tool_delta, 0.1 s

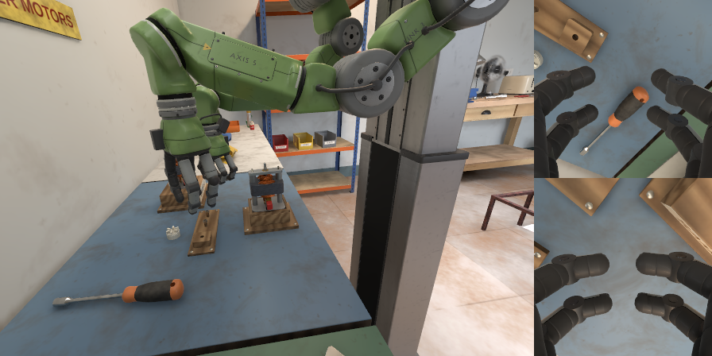R -167 280 692, 0 100 1, -76 0 65, 18, tips 18 -17 131, 18 17 130, -18 17 131, -18 -17 131. L -147 193 405, 0 100 0, 63 0 -77, 45, tips 18 30 146, 18 -31 147, -18 -30 146, -18 30 147. Base. Camera 1174, -2 37 93, 100 6 0

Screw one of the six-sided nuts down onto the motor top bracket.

R538475519500501480500t500500500i500500500m500500500r500500499 L501501501500500500499t500499500i500501500m500501500r500500500 B500500500
